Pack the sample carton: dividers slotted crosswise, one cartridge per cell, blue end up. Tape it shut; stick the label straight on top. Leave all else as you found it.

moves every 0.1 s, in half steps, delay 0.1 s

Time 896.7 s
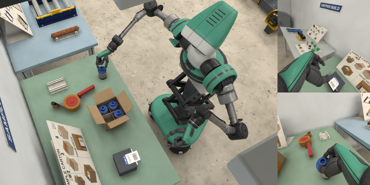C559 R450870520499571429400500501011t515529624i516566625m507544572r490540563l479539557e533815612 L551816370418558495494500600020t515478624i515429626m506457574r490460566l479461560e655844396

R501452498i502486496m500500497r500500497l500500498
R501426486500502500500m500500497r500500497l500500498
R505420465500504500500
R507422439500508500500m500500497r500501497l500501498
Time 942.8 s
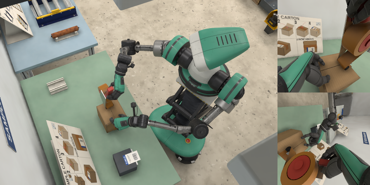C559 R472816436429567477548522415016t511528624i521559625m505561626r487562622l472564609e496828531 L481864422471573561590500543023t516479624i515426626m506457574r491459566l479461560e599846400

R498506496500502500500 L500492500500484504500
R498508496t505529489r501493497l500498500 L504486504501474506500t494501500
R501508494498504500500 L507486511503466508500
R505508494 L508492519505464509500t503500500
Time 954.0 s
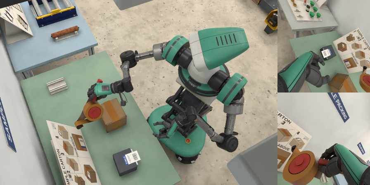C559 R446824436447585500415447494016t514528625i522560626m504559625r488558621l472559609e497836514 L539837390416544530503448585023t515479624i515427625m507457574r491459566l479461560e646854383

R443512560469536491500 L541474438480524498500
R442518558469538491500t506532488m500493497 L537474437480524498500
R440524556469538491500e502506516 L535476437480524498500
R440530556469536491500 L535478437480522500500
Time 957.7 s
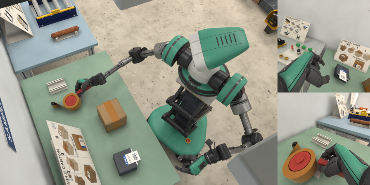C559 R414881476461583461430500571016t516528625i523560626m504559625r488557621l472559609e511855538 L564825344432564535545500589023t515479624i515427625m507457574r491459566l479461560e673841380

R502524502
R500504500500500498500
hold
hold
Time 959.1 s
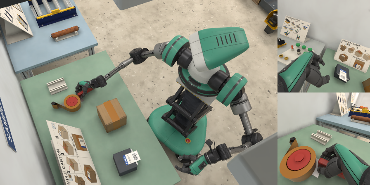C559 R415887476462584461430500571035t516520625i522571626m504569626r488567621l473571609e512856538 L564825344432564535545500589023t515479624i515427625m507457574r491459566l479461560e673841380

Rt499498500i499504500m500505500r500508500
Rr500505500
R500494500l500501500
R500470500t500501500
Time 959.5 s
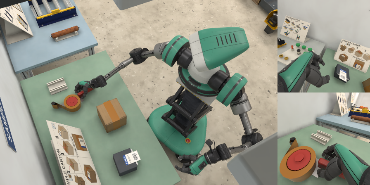C559 R415887476461584461430500571046t515516624i521577626m504577626r488577621l473579609e512856538 L564825344432564535545500589023t515479624i515427625m507457574r491459566l479461560e673841380

R500440500
R500416500e481474504
R500414500e480472502
R500440500
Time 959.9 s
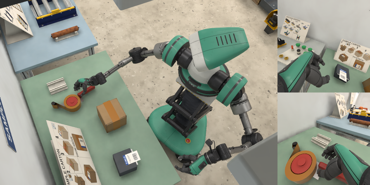C559 R415877476461584461430500571045t515517624i521577626m504577626r488577621l473579609e510854538 L564825344432564535545500589023t515479624i515427625m507457574r491459566l479461560e673841380

R500476500
hold
hold
hold
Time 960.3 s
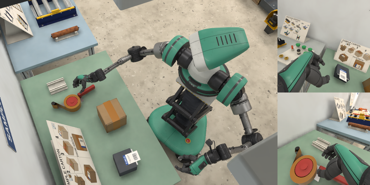C559 R415870476461584461430500571045t515517624i521577626m504577626r488577621l473579609e508851538 L564825344432564535545500589023t515479624i515427625m507457574r491459566l479461560e673841380

hold
hold
R502500500
hold
R502498500
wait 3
Rt500499500i500501500
Rt500493501i500508501m500505500r500494498l500499500
Rt500483501i501517501m501514501r501478488l502484497
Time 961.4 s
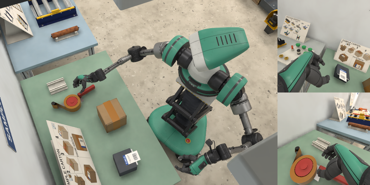C559 R415870476461584461430500571046t515516624i521578626m504577626r488577621l473579609e508851538 L564825344432564535545500589023t515479624i515427625m507457574r491459566l479461560e673841380

Rt500477499i502524499m502523500r502464464l506464482
Rt500479497m502523499r502471456l506462460
Ri501510498m501515499r501488462l503479460
Rt500494499i501504499l500497474
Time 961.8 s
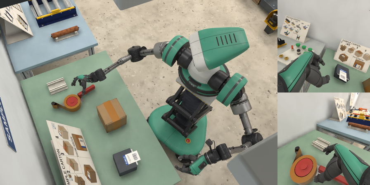C559 R415870476461584461430500571096t515491624i523603625m506602626r490540579l479538579e508851538 L564825344432564535545500589023t515479624i515427625m507457574r491459566l479461560e673841380

hold
Rr500500498l500500495
Rr500500498l501499497
R508490479505498509500t500510502i500495501m500495500l501500497
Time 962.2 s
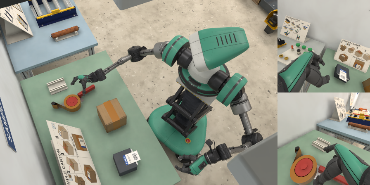C559 R415870476461584461430500571096t515488623i524605624m506606626r490540567l478539562e508851538 L564825344432564535545500589023t515479624i515427625m507457574r491459566l479461560e673841380

R522474440511494525500t500511501i500489501m500489499
R538462409514490538500t500511501i500488501m500489500
R546456402516490544500t500510500i500489500m500489500
R550458407516490544500t500511500i500490500m500488500e500512462
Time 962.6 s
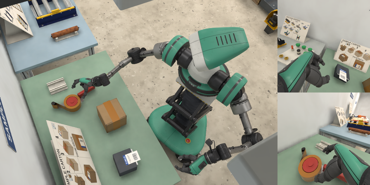C559 R420864464448578466428482567079t515500625i524593626m506595625r490540566l479539560e508854532 L564825344432564535545500589023t515479624i515427625m507457574r491459566l479461560e673841380

R556458409514492544500t500511500i500490500m500488500e500512460
R561460414510492541500t500511500i500490500m500488500e502514458
R569464415508492537500t500510500i500489500m500488500e505518454
R573468417506494535500t500509500i500488500m500488500e507516450
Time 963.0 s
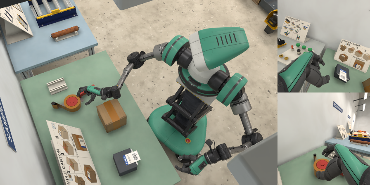C559 R429856449431565469433458561054t515512625i524582626m506581625r490540566l479539560e508856526 L564825344432564535545500589023t515479624i515427625m507457574r491459566l479461560e673841380

R579470420505494533500t500509500i500494500m500495500
R582474424503496530500t500503500i500494500m500495500
R586480429503496526500t500504500
R585486433504496523500t500503499i500496499m500497499e516514447
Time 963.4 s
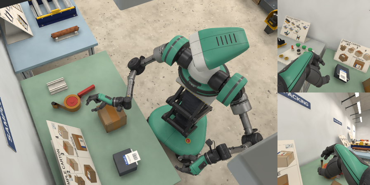C559 R444850432419549469442441557034t515522625i524571626m506571626r490540566l479539560e511859516 L564825344432564535545500589023t515479624i515427625m507457574r491459566l479461560e673841380

R587496435506496521500t501510498i499495499m500495499r500500498l500500498e515510449
R587504439508496519500t500501500i500500499m501500500r501500500l501500500
R589512441510496515500i500502500r500500501l500500501
R588518445513494513500l500500501
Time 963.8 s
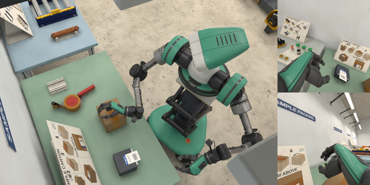C559 R464848418413537469451430552024t515527624i523567625m506567625r490540565l479539559e516863503 L564825344432564535545500589023t515479624i515427625m507457574r491459566l479461560e673841380

R588528447515494512500t500499500m500501500
R588536451519492510500
R586540451521492508500e544524466
R583542452523490508500e543522470
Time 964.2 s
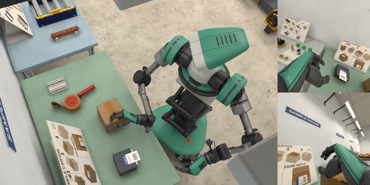C559 R482854407411534469455421541028t515525624i524568625m507569625r490540566l478539560e523867495 L564825344432564535545500589023t515479624i515427625m507457574r491459566l479461560e673841380

R583546452525490509500e539516470
R579544454527488507500e533508471 L500498500
R579542452527488507500e533506469
R578538450528486505500
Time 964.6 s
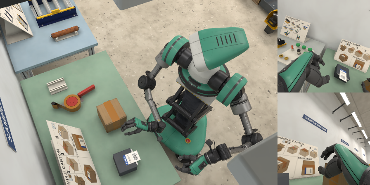C559 R496862398411534469458413526028t515525624i524568625m507569625r490540566l478539560e529869490 L564825344432564535545500589023t515479624i515427625m507457574r491459566l479461560e673841380

R576536448528486505500
R574532445526486503500
R574526441526484503500
R575522437526482503500e532490459
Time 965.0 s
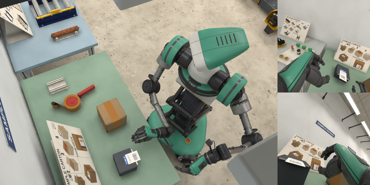C559 R514870386413537468460408503028t515525624i524568625m507569625r490540566l478539560e539869481 L564825344432564535545500589023t515479624i515427625m507457574r491459566l479461560e672841380

R575520435526482501500e521474450
R558514448520486500500e511470455
R529506473510492499500e502482476
hold
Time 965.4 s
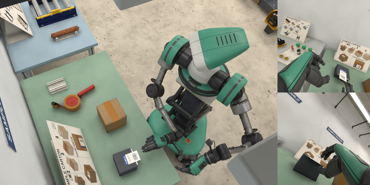C559 R526873375416541465462409485028t515525624i524568625m507569625r490540566l478539560e542865474 L564825344432564535545500589023t515479624i515427625m507457574r491459566l479461560e673841380

hold
hold
hold
hold
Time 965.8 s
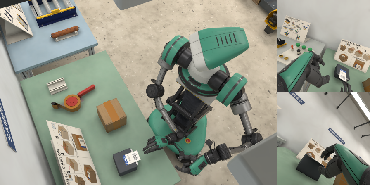C559 R527874374416542465461409484028t515525624i524568625m507569625r490540566l478539560e542865473 L564825344432564535545500589023t515479624i515427625m507457574r491459566l479461560e673841380

R481506492e491490493
R461510484t501507499i500498500m499497499r500500499l501500499e481480486
R452512479t500502500i500499500m500498500r501500500l501500500e478474482
R456512481t500504500i500499500m500498500e482474482
R459508484t501512497i499494499m500494499r500501498l500500498e484474484
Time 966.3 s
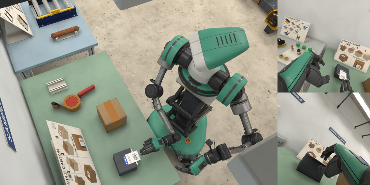C559 R520876371416542465461409484023t515529624i524567625m506567625r490540566l479539559e538861470 L564825344432564535545500589023t515479624i515427625m507457574r491459566l479461560e673841380

R467502487t500501500i500499500m500499500r499500500l499500500e485476486
R481500492t500507498i500496499m500496499r499500499l500500499e489484491
R492500497t499493502i501502501m500502501r500500501l500500501
Rm500502501r500500501
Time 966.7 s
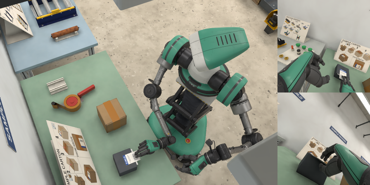C559 R514877369416542465461409484013t516535623i523564624m506563624r490540565l478539559e536857468 L564825344432564535545500589023t515479624i515427625m507457574r491459566l479461560e673841380

hold
Rt500497500
hold
Rt500504500i500497500m500497500 Lt501498500i500503500
Rt500505500i500494500m500495500 Lt501496500i500505500
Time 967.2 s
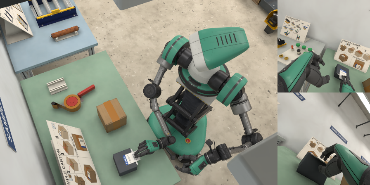C559 R514877369416542465461409484022t515528624i524566626m506565625r490540566l478539559e536857468 L564825344432564535545500589023t515479624i515427625m507457574r491459566l479461560e673841380

Rm500495500 Li500505500
Rt500504500i500494500m500495500 Lt500496500i500505500
Rt500504500i500494500m500495500 Li500505500
Rt500504500i500499499m500500499 Lt500497500
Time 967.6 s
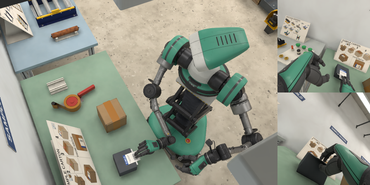C559 R514877369416542465461409484010t515534624i524560626m506560626r490540566l478539559e536857468 L564825344432564535545500589015t515475624i515433626m507457574r491459566l479461560e673841380

Rt500504500i499500499m500500499 Lt500497501
Rt500504500 Lt500501500i500502499
R500500500t500504500 Lt500496499i501506498m500500499r500500499l500500499
Rt500504500 Lt500498500i499500500m499500500l499500500
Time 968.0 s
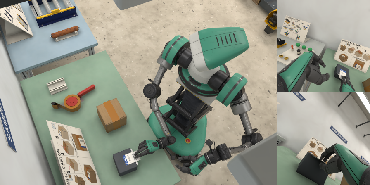C559 R514877369416542465461409484006t515539624i524560626m506560625r490540566l478539559e536857468 L564825344432564535545500589012t515473624i515437625m507457574r491459566l479461560e673841380

Rt500502499i500498499 Li499498501l499500500
Rt500505498i500496499m500497499r500500498l501500499 Lm500500501r499500500l500500501
R500498500r500500497l501500497 Li500499500l501500500
R500488500t500504498i499496499m500496499
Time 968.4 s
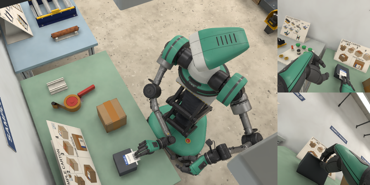C559 R514877369416542465461409484001t515543623i524559625m507559625r490540565l479539559e536857468 L564825344432564535545500589010t515471625i515436626m506457574r490459566l478461560e673841380

R500476500t501505498i499495498r500500497l501500497
R500460500t501505498m499496499r500500497
R502448500t501506498l500500498
R504432500t501507497i499497499m500497498r500501497l500501498
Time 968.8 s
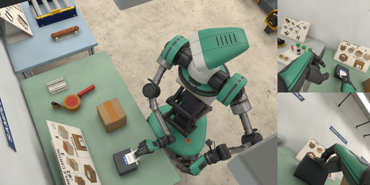C559 R514873369416542465461409484000t516544623i523557624m506557625r490540561l479539556e534856468 L564825344432564535545500589010t515471625i515436625m506457574r490460566l479461560e673841380

R496426502500498498500t501507497i499496499l500501498
R480440502497488488500m500497498r500501497l500501498
R459462504494474477500l500501498e433486545
R449474509491466473500r500501498
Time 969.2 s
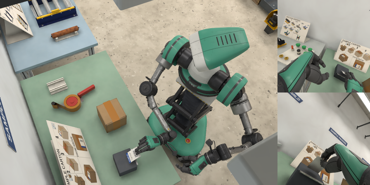C559 R513860369419545462459411483000t516545622i523557625m507557624r490541558l478540553e528853470 L564825344432564535545500589010t515471625i515436625m506457574r490460566l479461560e673841380

R448474515491462473500t500507498l500501499
R454478519488460477500r500501499l500501499
R460478522486460478500r500501499
R461480526486462480500m500496499r499501499
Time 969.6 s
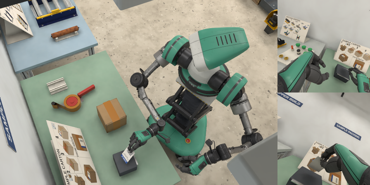C559 R504855370441554441449418476000t515545623i523557625m506557624r490542557l478542551e513851485 L564825344432564535545500589010t515471625i515436625m506457574r490460566l479461560e673841380

R463476530484462482500
R462478536483464486500e457474588
R464478538483464488500i499495499r500501500e465472587
R466480541483466488500e473474582
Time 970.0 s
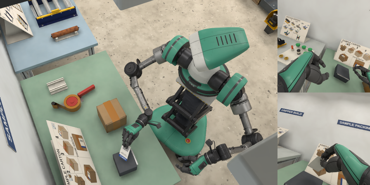C559 R497850376468552421446421470000t515545623i523557625m507557625r489542556l478542551e502846507 L564825344432564535545500589010t515471625i515436625m506457574r490460566l479461560e673841380

R468478541485466490500 L496500504
R469482543487468493500 L473508527498504500500
R471480545490468495500t501508497m499495498 L448516551498508498500
R475482546492470497500 L433520565498510498500
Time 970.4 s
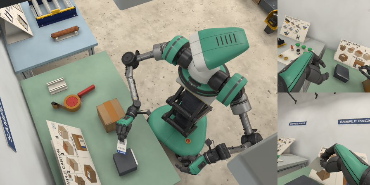C559 R491845384490545411449421466000t515545623i523556625m507557625r490543556l478542551e499842522 L561826347432564536547500588010t515471625i515436625m506457574r490460566l479461560e669842380

R477482546494470499500 L433520567498510498500
R481484544498472500500 L435520566498510500500
R482484542500474502500 L437520562498508498500
R479486544502476504500e561590514 L437518564498508498500
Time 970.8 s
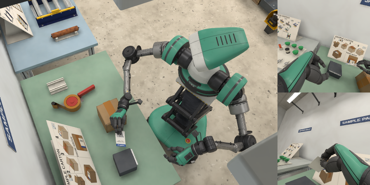C559 R488842392507543410455420459000t515545623i523556625m506556625r490543556l478542551e501843530 L549830359436566539552500585010t515471625i515436625m506457574r490460566l479461560e662845379

R473494551501478506500e564590505 L435520566498510498500
R474488558499476510500 L433522567500510500500
R476488560495474512500 L433522567500510500500
R477490562493474513500 L433520567498510498500
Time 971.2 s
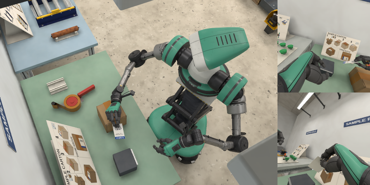C559 R483841403519544413466419452000t515545623i523556625m506556625r490543556l478542551e511858532 L536834372439567543558500581010t515471625i515436625m506457574r490460566l479461560e651848379

R479492566490472515500 L433520567498510498500
R483496571488472517500 L433520567498510498500
R484500575484470518500 L433520567498510500500
R488506579480470520500 L433522567498508500500
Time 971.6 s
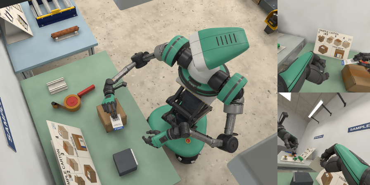C559 R480840416531542415484414451000t515545623i523556625m506556625r490543556l478542551e515862533 L522839386444568547564500577010t515471625i515436625m506457574r490460566l479461560e638851382

R489508583476470520500e507510489 L433522567498508498500
R491516586474472521500 L433520567498510498500
R491520586473474523500t500508497i500495498m500496498 L433520567500510498500
R494532560480482518500 L433522567500510500500
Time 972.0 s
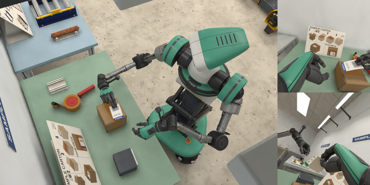C559 R478842434541535416505407464000t515545623i523556625m506556625r490543556l478542551e517864532 L509843400448569550569500572010t515471625i515436625m506457574r490460566l479461560e625851386

R497540526 L433522567498510500500
R500542502 L433520567498508500500
R500536498 L435518566498508498500e440486532
R500522498 L455514546e460488520
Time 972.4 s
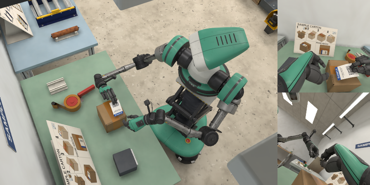C559 R477850442545531416515405473000t515545623i524556625m506556625r490543556l478542551e518865531 L495848414452570553574500567010t515471625i515436625m506457574r490460566l479461560e612851393

L480506520
L498500502500500502500
hold
hold
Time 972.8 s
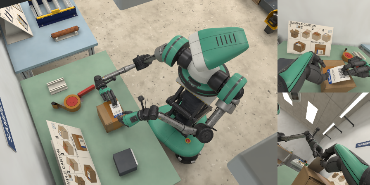C559 R477853441545531416515405473000t515545623i524556625m506556625r490543556l478542551e518865531 L489850420454571553576500565010t515471625i515436625m506457574r490460566l479461560e607849395

hold
R497506506502498496500 L493510511
R497512510503498494500 L488522523
R497516510503498494500 L483528530
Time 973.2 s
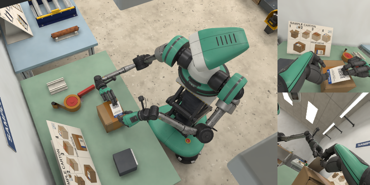C559 R477853442546531417514405472000t515545623i524556625m506556625r490543556l478542551e518865531 L489850420454571553576500565010t515471625i515436625m506457574r490460566l479461560e607850396

R500516504 L483526530
R500510500 L485526529
L487528525
L490528517
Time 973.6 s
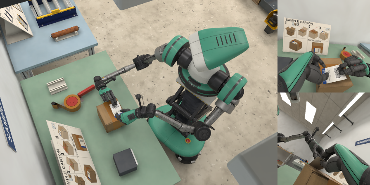C559 R476856443547531418512405471000t515545623i524556625m506556625r490543556l478542551e518865531 L485857427454571553576500565010t515471625i515436625m506457574r490460566l479461560e604852400

L493526511
L497528506
L498526504
L500518502
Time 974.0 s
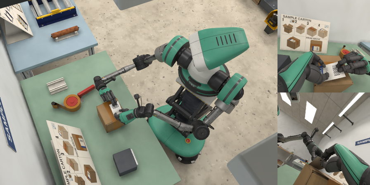C559 R476856443547531418512405471000t515545623i524556625m506556625r490543556l478542551e518865531 L484862429454571553576500565010t515471625i515436625m506457574r490460566l479461560e604854402

L500506500
Lt499500500
hold
Lt498500500
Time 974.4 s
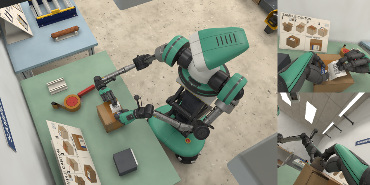C559 R476856443547531418512405471000t515545623i524556625m506556625r490543556l478542551e518865531 L484864429454571554576500565009t516470625i515436625m506457574r490460566l479461560e604855402

Rt500504499i499498499m500498499
Rt499500500i500499500m500499500 Lt497500499
Rt500499500i500501500m500501500
R500500500t500498500i500502500m500502500
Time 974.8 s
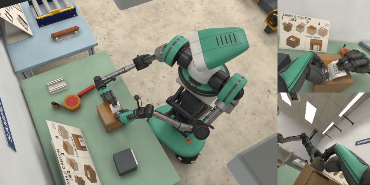C559 R476856443547531418512405471000t515544623i524556625m506557625r490543556l478542551e518865531 L484864429454571554576500565009t516470624i515436625m506457574r490460566l479461560e604855402

Rt500498500i500503500m500503500
Rt500497500i500503500m500503500 Lt497501500
Rt500495500
Rt500495500 Lt497501501
